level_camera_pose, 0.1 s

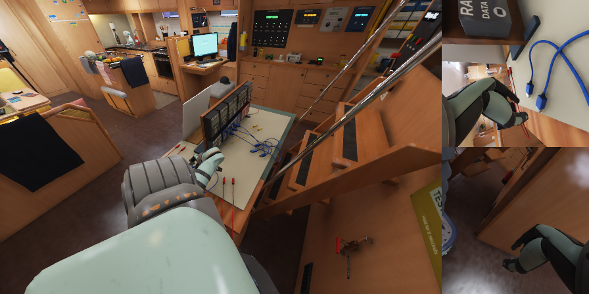R 269 878 -325, 0 100 0, 79 0 61, 13, tips 13 22 105, 13 57 105, 6 37 62. L -174 597 490, -64 74 -19, 28 -1 -96, 13, tips 13 -21 104, 13 -57 106, 5 -36 62. Base. Head 62 42. Camera 1488, -2 68 73, 100 3 0
R567720169500600500579500561013t500500500i500500500m500500500 L456649373436574481528499404013t500500500i500500500m500500500 B500500500 E500500

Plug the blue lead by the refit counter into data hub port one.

Rt500499500 L456653373436574480530500405013
